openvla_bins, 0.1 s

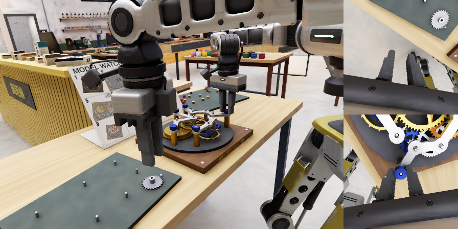R 187 -17 759, 7 93 36, -63 -24 74, 21. L -32 66 383, 7 93 36, 39 -36 85, 22. Base. Camera 363, -7 -93 -36

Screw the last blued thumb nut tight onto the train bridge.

128 128 128 129 144 134 0 128 128 128 128 128 128 51 128 128 128
